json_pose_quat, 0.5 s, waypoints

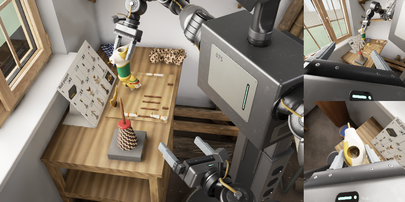R 315 -473 1200, 51 26 -82, 45 -90 0, 61. L 379 128 1304, 7 -100 -7, -92 -4 -39, 110. Base. Camera 641 552 1941, -29 -66 -69, -90 44 -5
{"right": {"position": [0.315, -0.473, 1.200], "rotation": [0.071, -0.928, -0.218, -0.293], "gripper": 0.061}, "left": {"position": [0.379, 0.128, 1.304], "rotation": [0.357, 0.425, -0.595, 0.581], "gripper": 0.110}, "base": [0.000, 0.000, 0.000]}

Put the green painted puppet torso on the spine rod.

{"right": {"position": [0.377, -0.373, 1.237], "rotation": [0.133, -0.858, -0.413, -0.275], "gripper": 0.051}}
